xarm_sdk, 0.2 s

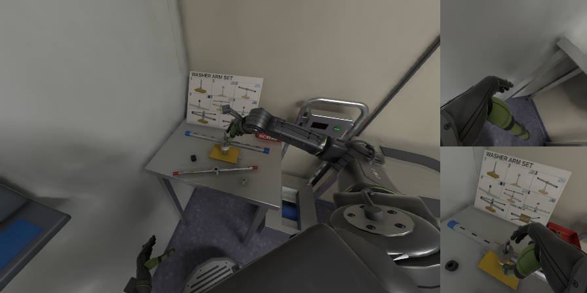R 530 -276 974, 24 36 -90, 81 -58 -1, 57, tips 15 11 124, 23 82 126, 6 82 125, -10 40 66, -21 39 59. L 321 131 685, 51 -76 -41, -75 -62 23, 96, tips 15 12 123, 21 -106 124, 4 -106 125, -13 -107 122, -28 -104 102. Base. Head -24 45. Camera 95 -35 1415, 64 -29 -71, -41 -91 0
right.set_servo_cartesian([530.2, -275.6, 974.4, -179.4, -25.7, 54.3])
right.set_gripper_position(501)
right.move_thumb(14.8, 10.8, 124.3)
right.move_index(23.5, 82.5, 125.8)
right.move_middle(6.0, 82.3, 125.0)
right.move_ring(-10.1, 40.4, 65.6)
right.move_little(-21.2, 39.5, 59.3)
left.set_servo_cartesian([320.9, 130.5, 685.5, 150.9, -62.0, -23.9])
left.set_gripper_position(850)
left.move_thumb(15.1, 12.0, 123.1)
left.move_index(21.1, -105.7, 124.2)
left.move_middle(4.0, -106.2, 125.3)
left.move_ring(-12.5, -106.9, 121.5)
left.move_little(-28.1, -104.4, 102.2)
base.move(0.0, 0.0, 0.0)
head.move(-24.4, 45.4)

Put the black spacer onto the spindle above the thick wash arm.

right.set_servo_cartesian([517.6, -271.3, 1020.4, -179.5, -25.3, 53.3])
right.set_gripper_position(437)
right.move_thumb(14.8, 15.8, 124.3)
right.move_index(23.5, 72.5, 124.8)
right.move_middle(6.0, 77.3, 125.0)
right.move_ring(-10.1, 40.4, 65.8)
right.move_little(-20.9, 39.5, 59.3)
left.set_servo_cartesian([320.5, 130.4, 685.7, 150.8, -62.0, -23.8])
base.move(0.2, 0.0, 0.0)
head.move(-24.4, 45.3)
